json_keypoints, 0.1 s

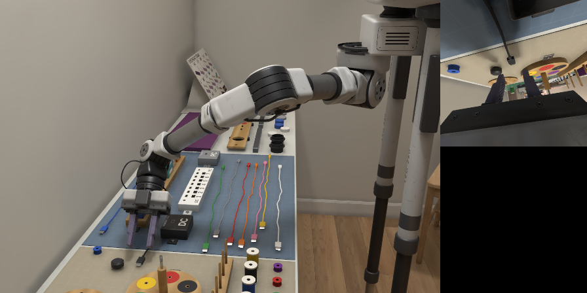R 754 338 811, 1 71 -71, -100 1 1, 37. Base. Camera 422 1215 1381, 15 -93 -34, -99 -15 -2
{"arm": {"points": [753.8, 253.7, 895.7, 782.9, 338.0, 810.6, 726.1, 338.9, 810.9]}, "base": [0.0, 0.0, 0.000]}

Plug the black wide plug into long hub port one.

{"arm": {"points": [754.1, 254.4, 878.7, 776.6, 339.0, 793.6, 731.8, 339.3, 793.9]}, "base": [-0.1, 0.1, 0.000]}
